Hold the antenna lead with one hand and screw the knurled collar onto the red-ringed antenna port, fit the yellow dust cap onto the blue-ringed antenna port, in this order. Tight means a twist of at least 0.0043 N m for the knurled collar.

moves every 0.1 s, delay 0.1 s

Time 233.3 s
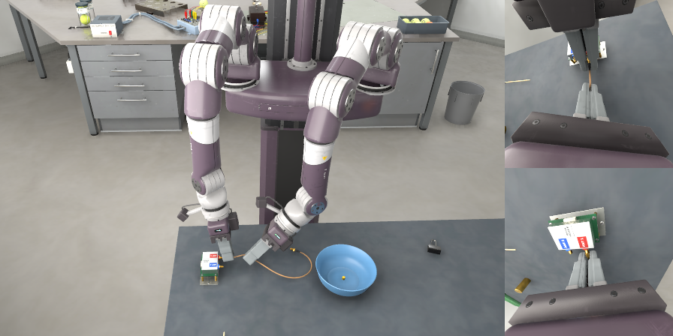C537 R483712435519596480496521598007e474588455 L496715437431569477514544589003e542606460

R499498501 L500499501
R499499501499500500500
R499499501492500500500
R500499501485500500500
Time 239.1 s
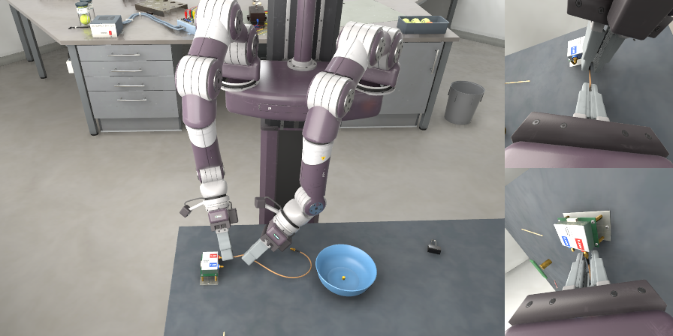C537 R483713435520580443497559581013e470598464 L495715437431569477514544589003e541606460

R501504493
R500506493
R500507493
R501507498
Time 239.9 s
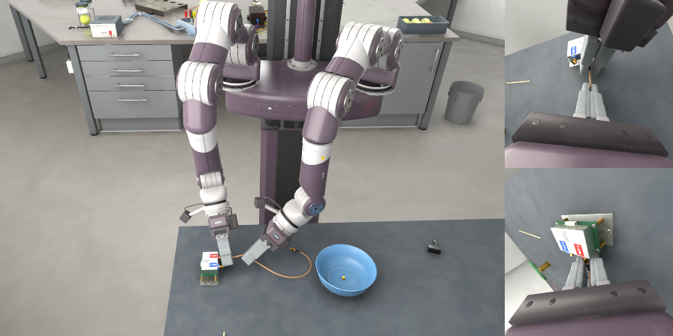C537 R483716433520580443497559581013e470601463 L495715437431569477514544589003e541606460

R501492508
R501493504
R501495501
R501497499
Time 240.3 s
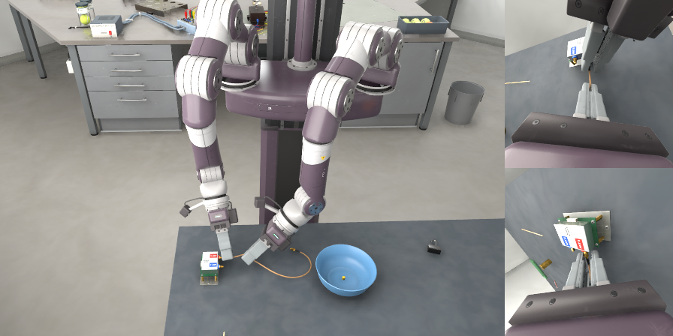C537 R483713435520580443497559581013e470598464 L495715437431569477514544589003e541606460

L501499500
hold
hold
hold
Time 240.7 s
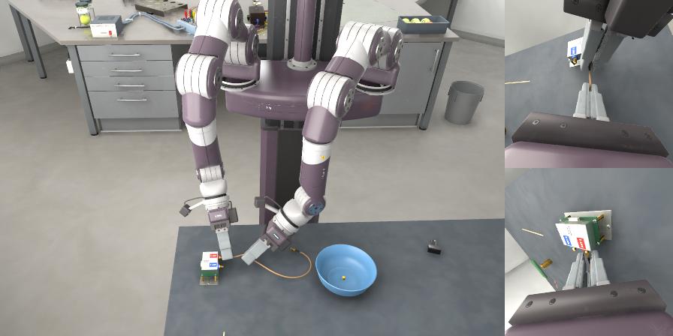C537 R483712435520580443497559581013e470598464 L495715437431569477514544589003e541606460

R501499501500500500497
hold
R501499501500500500497
hold
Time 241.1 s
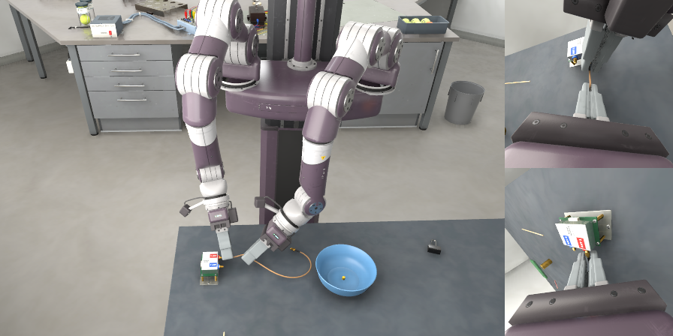C537 R483712435520580443497558581010e470598464 L495715437431569477514544589003e541606460

R501499501499500500500
R501499500493500500500
R501499500486500500500
R501499500484500500500
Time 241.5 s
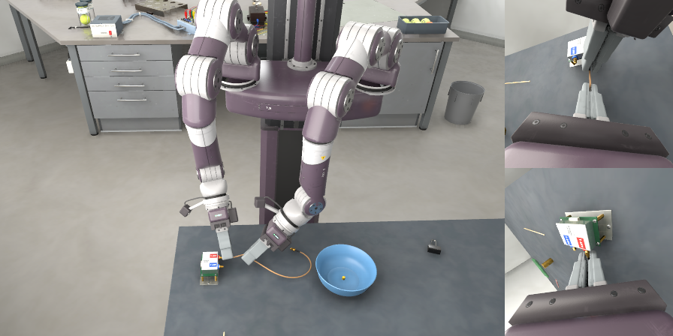C537 R483712435520577439497562578007e469599464 L495715437431569477514544589003e541606460

R501499500484500500500
R501499500484500500500
R501499500485500500500
R501499500491500500500
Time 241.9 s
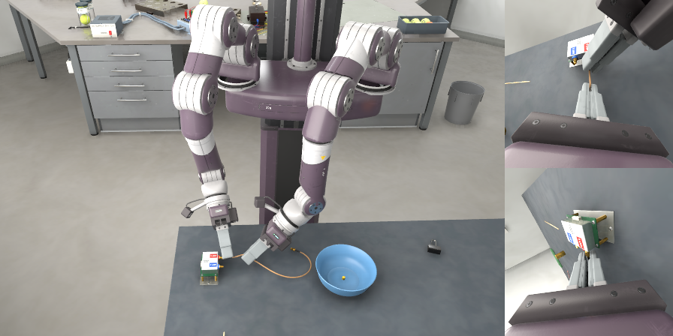C537 R483712435521559422498580560007e466611468 L495715437431569477514544589003e541606460

hold
hold
R501499501500500500506
hold
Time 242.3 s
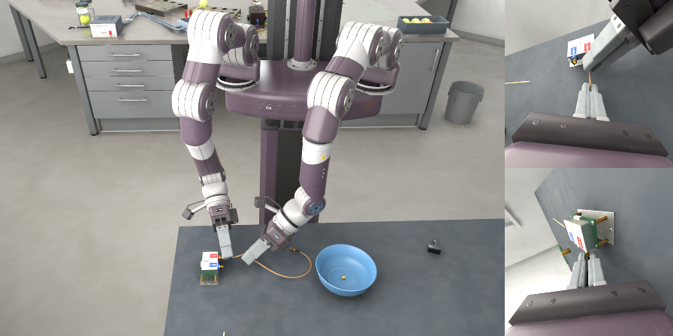C537 R483712435521552417498585553007e465615470 L495715437431569477514544589003e541606460

R501499501
hold
hold
R501501502
R501502504
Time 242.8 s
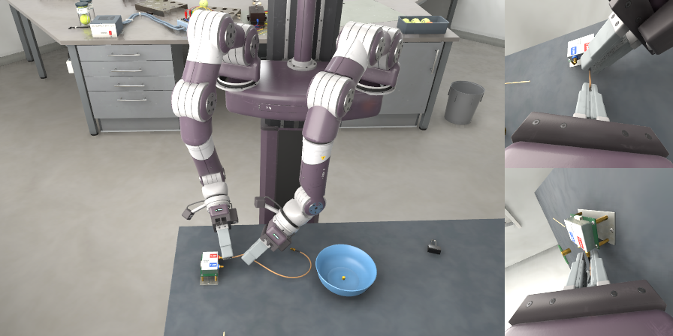C537 R483712435521552417498585553013e465615470 L495715437431569477514544589003e541606460

R500499506
R499496508500500500507 L501499501500500500521
R499495510501501501500
R499493511502501501500
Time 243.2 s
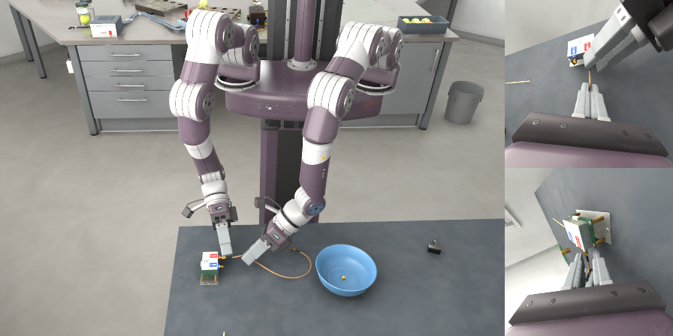C537 R482712438521552417498585553020e464615471 L495715437431569477514544589020e541606460

R500490512503502501500
R501488513503503502500
R502486512503503503500
R504486511503503503500
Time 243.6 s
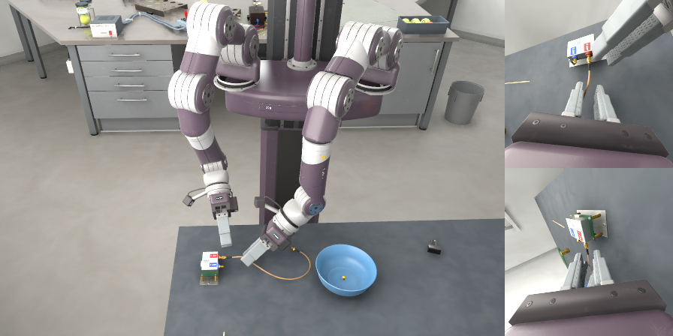C537 R481708443516557419498582557020e464610472 L495715437431569477514544589024e541606460

R504489509503503502500
R503492507502502501500
R502495503
hold
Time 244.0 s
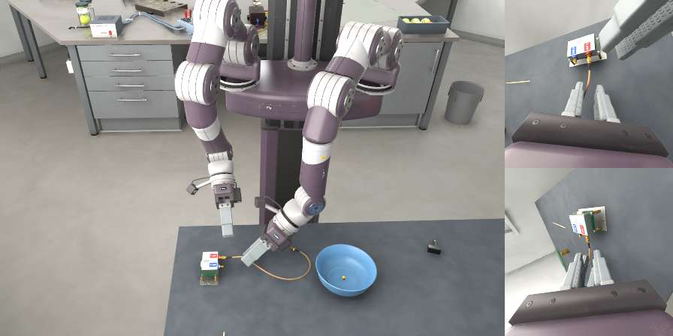C537 R482703446512560421498580560020e467605471 L495715437431569477514544589024e541606460

hold
R501499501
hold
L504494502499500500497
L509485503497500499500
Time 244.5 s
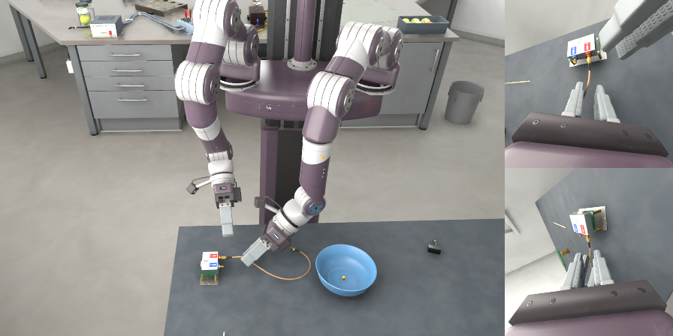C537 R482703446512560421498580560020e468604471 L495715437431569477514544589024e541606460

L517475503494501498500
L525467501490501496500
L530468498487502493500
L532475495485503492500
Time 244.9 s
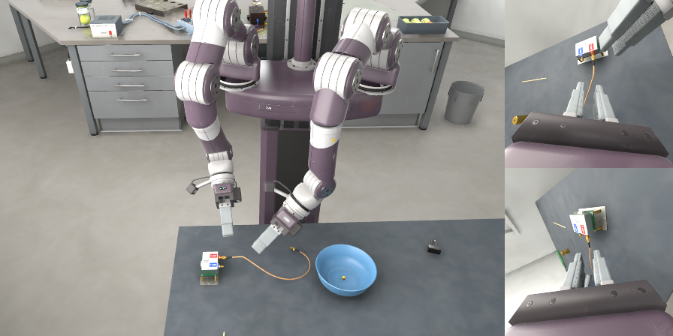C537 R482703446512560421498580560020e468604471 L503703438435569469518553583021e544596460

L533482492485503491500
L532486490485502490500
L531489490486502488500
L530490491487502488500
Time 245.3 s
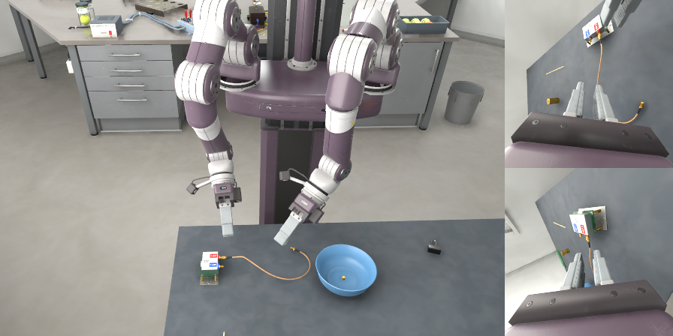C537 R483703446512560421498580560020e468604471 L517695435444571457531566568021e550586461

L530491491487502487500
L530492491488503486500
L529494491489503486500
L529495491490502485500
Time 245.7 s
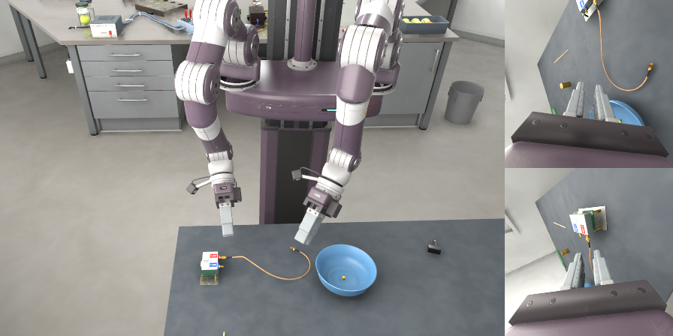C537 R483703446512560421498580560020e468604471 L529692432455572447545569556021e555581461

L529496492491502485500
L527498493492503484500
L527499493492503484500
L527500493493503483500
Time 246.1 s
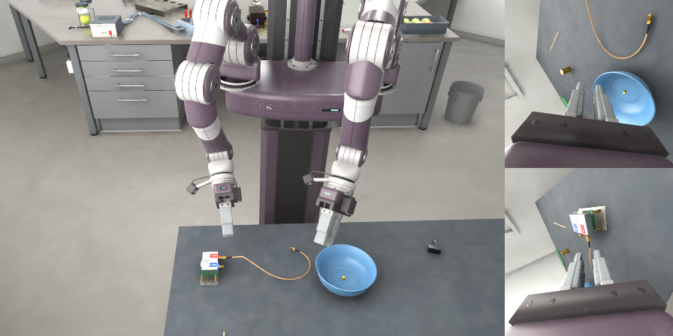C537 R483703446512560421498580560020e468604471 L542691428470573439566562543021e559579461

L525502494494503483500
L523503494495503483500
L521504495497503482500
L518506496498503482500
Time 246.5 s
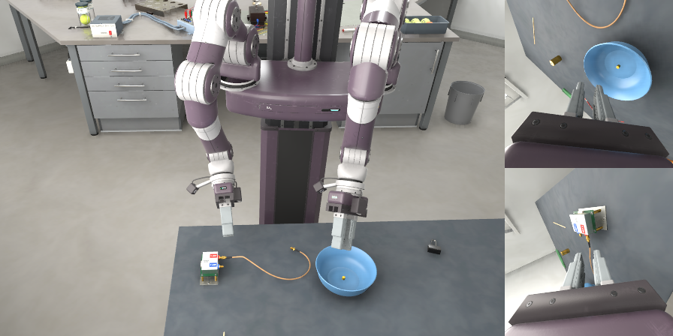C537 R483703446512560421498580560020e468604471 L553692425486575435582546535021e561580461

L515508496498503482500
L511510497499503482500
L506513499501504482500
L502516500502504483500
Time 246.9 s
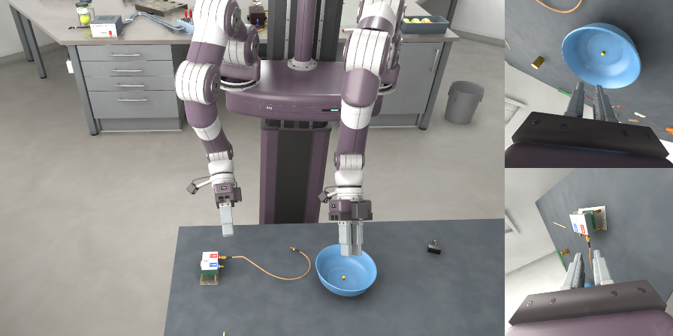C537 R483703446512560421498580560020e468604471 L559696424502576435593522529021e557583460

L500515500502503485500
L500512501502503488500
L500507501502502492500
hold
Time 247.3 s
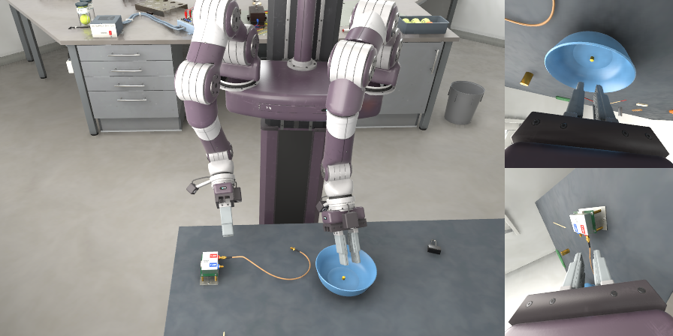C537 R482703446512560421498580560020e468604471 L559703424515577438597501524021e551589460

hold
hold
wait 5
L498511500
L497522499
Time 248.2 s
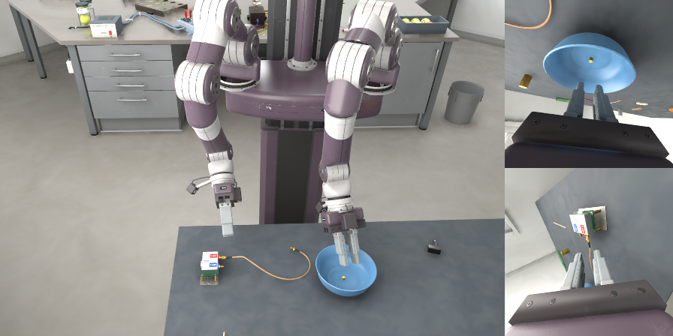C537 R483703446512560421498580560020e468604471 L559703423516577438597500524021e550589460

L498524500
L499521501
L500516501
L501510501
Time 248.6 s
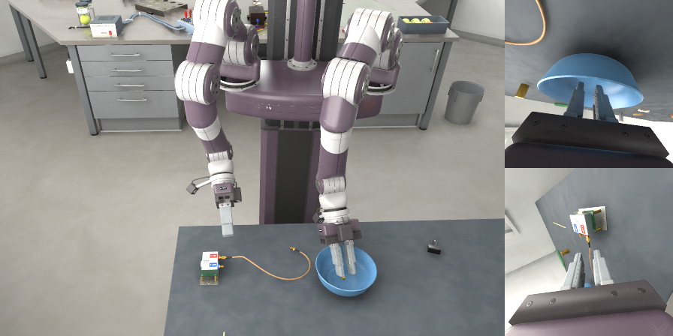C537 R483703446512560421498580560020e468604471 L558713423516577438597500525021e548599459

L501506501
L501505501
hold
hold
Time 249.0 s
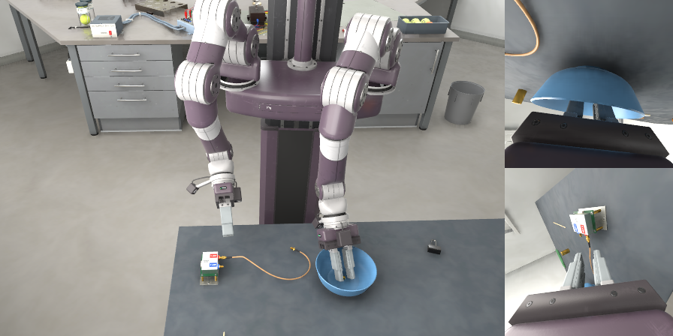C537 R483703446512560421498580560020e468604471 L558717423516577438597500525021e548603459

hold
L500499500500500500494
hold
L501499500500500501495
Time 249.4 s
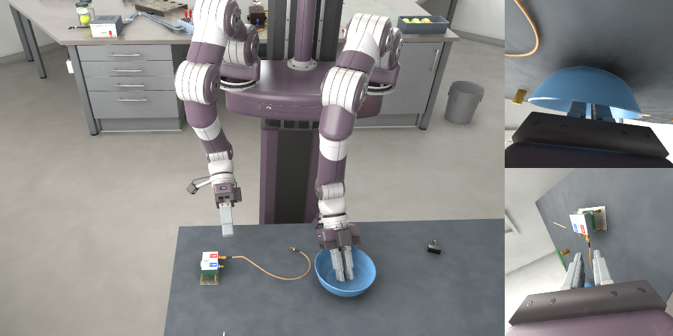C537 R483703446512560421498580560020e468604471 L558717423516577438597499525015e548603459

L501499501
L500499501500500500497
L500499501
hold
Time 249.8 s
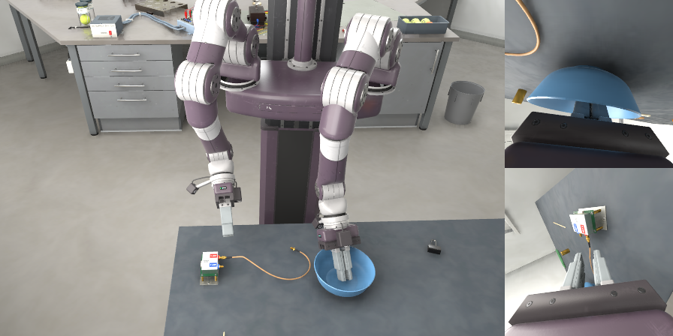C537 R483703446512560421498580560020e468604471 L558717423516577438597500525007e548603459

hold
L501488501499499502497
L501474501498499505504
L499463502497497509500
L495458502496495513500
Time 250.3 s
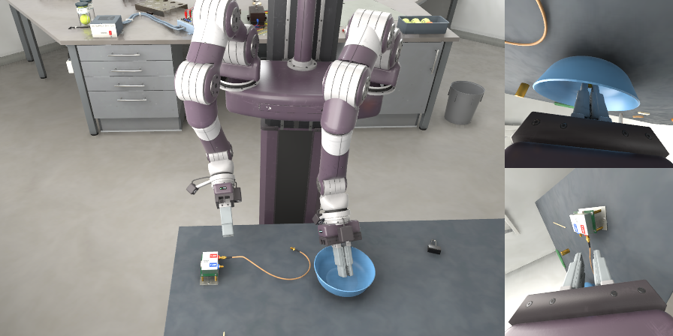C537 R483703446512560421498580560020e468604471 L558713423514576437597503525007e549598459

L489464503497495516500
L484475503497495517500
L481483503498495518500
L479488503499496519500
